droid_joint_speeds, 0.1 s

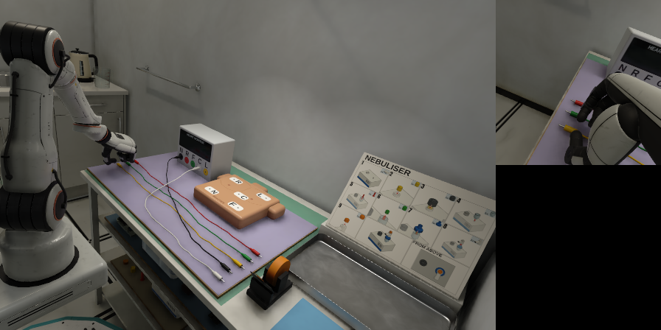R joints -50 9 126 -88 27 123, 482 409 839, 11 30 -95, 99 -5 10, 8, tips 25 46 155, 25 88 157, 9 61 105, -14 57 94, -30 56 85. Torso joints 400. Base. Camera -98 -721 1424, 74 54 -39, 64 -75 16

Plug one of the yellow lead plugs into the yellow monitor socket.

[0.04, 0.13, 0.03, -0.46, -0.10, 0.48, 0.95, 0.000, 0.000, 0.000, 0.000, 0.000, 0.000, 0.000, 0.000, 0.000, 0.000, 0.000, 0.000, 0.000, 0.000, 0.000, 0.000, 0.000, 0.000, 0.00]
